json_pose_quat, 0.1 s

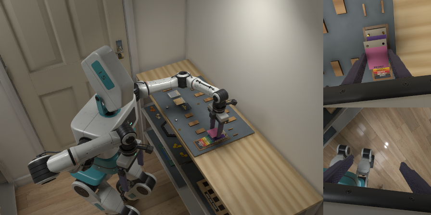R 298 -225 249, 0 0 -100, 0 -100 0, 128. L 521 307 73, -1 0 -100, 74 -67 -1, 57. Base. Camera 726 -838 1308, -31 67 -68, 92 39 -3
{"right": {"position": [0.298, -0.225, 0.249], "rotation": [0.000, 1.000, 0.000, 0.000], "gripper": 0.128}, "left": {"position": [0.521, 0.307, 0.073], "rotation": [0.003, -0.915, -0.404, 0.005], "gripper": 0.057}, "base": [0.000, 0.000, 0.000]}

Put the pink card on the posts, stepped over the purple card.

{"right": {"position": [0.297, -0.224, 0.249]}, "left": {"position": [0.525, 0.305, 0.072], "rotation": [0.000, -0.915, -0.404, 0.000], "gripper": 0.051}}
